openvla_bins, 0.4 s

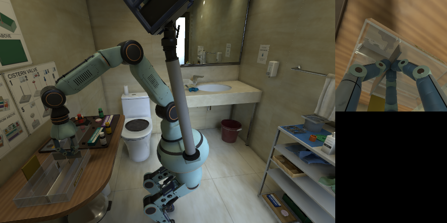R -413 175 686, 2 91 41, 13 40 -91, 0, tips 0 -9 147, 6 4 146, -6 4 146. Base. Camera 516, -2 -91 -41

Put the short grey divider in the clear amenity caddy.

129 133 131 133 125 129 9 128 128 128 128 128 128 128 128 128 128 128 128
